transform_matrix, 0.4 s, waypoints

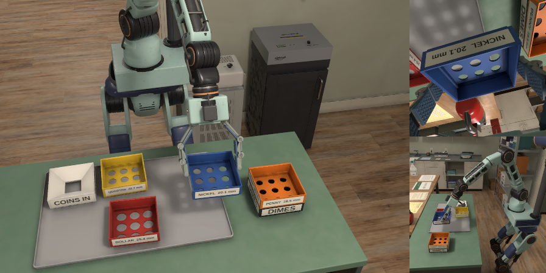R 639 103 134, 50 -2 -86, 6 100 1, 119. Base. Camera 1360 -93 864, -75 18 -64, 23 97 1
matrix: -0.863 0.057 0.502 0.639 0.055 0.998 -0.020 0.103 -0.502 0.010 -0.865 0.134; gripper: 0.119
base: 0.000 0.000 0.000

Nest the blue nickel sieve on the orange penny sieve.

matrix: -0.861 0.041 0.508 0.631 0.041 0.999 -0.011 0.259 -0.508 0.011 -0.862 0.143; gripper: 0.104
